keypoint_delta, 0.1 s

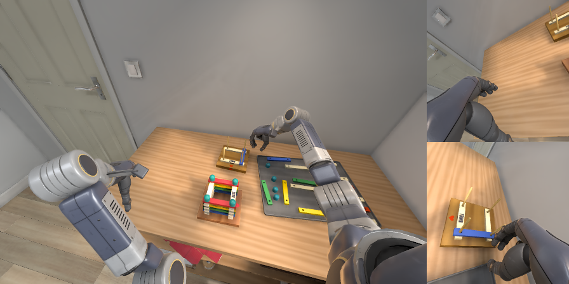R 216 520 593, 0 100 0, -70 0 72, 24, tips 15 27 125, 24 66 125, 6 66 125, -10 40 66, -22 39 59. L -243 422 289, 0 100 0, 13 0 -99, 96, tips 15 12 123, 21 -106 124, 4 -106 125, -13 -107 122, -28 -104 102. Base. Camera 626, 0 64 77, 100 0 0

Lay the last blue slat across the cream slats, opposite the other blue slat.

R522512502496500492502500509t499500500i500500500m500500500r500500500l500500499 L500500500 B500500500
